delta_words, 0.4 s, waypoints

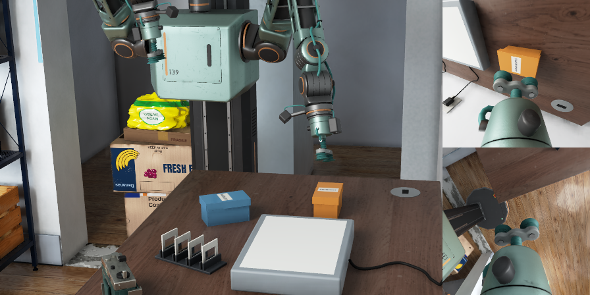R -183 316 1960, 15 99 -3, -33 2 -94, 40. L 235 533 1715, 7 90 -43, 47 35 81, 40. Camera 1386, -1 28 96, 100 3 0

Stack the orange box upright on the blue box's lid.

R right 0 L right 1 down 7 near 6 tipaway 3 ccw 2 tipleft 1 close 40
